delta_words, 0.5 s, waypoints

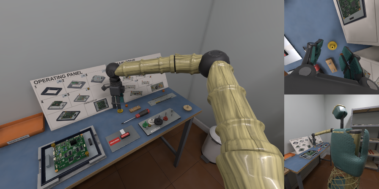R -154 531 645, 0 100 0, 13 0 99, 60. Base. Head -20 35. Camera 605, 0 58 81, 100 0 0

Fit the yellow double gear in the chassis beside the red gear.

R right 1 down 10 away 1 tipaway 0 B500500500
